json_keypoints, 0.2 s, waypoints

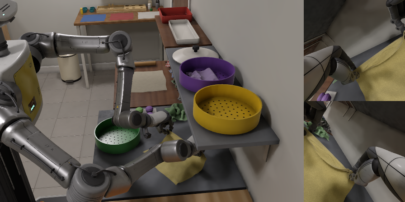R 784 -124 76, 35 25 -90, 63 65 43, 0, tips 17 43 133, 18 58 134, 7 48 68, -12 47 60. L 672 37 72, 35 24 -91, -80 -43 -42, 0, tips 18 -44 133, 18 -60 134, 7 -49 67, -11 -47 60. Base. Camera 524 -1027 919, 6 84 -54, 100 -9 -3
{"right": {"points": [741.5, -153.5, 183.8, 777.7, -130.4, 71.4, 790.3, -117.3, 79.9], "thumb": [17.3, 42.6, 133.3], "index": [18.3, 58.1, 134.0], "middle": [7.4, 48.0, 68.1], "ring": [-11.5, 47.0, 60.1]}, "left": {"points": [630.0, 7.8, 180.7, 663.7, 32.9, 67.9, 679.6, 41.5, 76.3], "thumb": [17.6, -44.3, 133.0], "index": [17.8, -59.9, 134.4], "middle": [7.0, -48.5, 67.2], "ring": [-10.7, -46.8, 60.3]}, "base": [0.0, 0.0, 0.000]}

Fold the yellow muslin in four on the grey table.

{"right": {"points": [732.6, -159.0, 190.4, 760.1, -141.9, 74.4, 773.3, -128.4, 81.2], "thumb": [17.3, 53.6, 129.3], "index": [19.9, 48.0, 129.9], "middle": [7.4, 48.1, 68.1], "ring": [-11.6, 47.1, 60.1]}, "left": {"points": [620.8, 1.2, 187.3, 646.5, 20.7, 71.2, 662.9, 29.7, 78.1], "thumb": [18.6, -55.2, 129.2], "index": [19.5, -49.1, 130.3], "middle": [6.9, -47.9, 68.0], "ring": [-10.7, -46.9, 60.4]}, "base": [-0.2, 0.0, 0.000]}
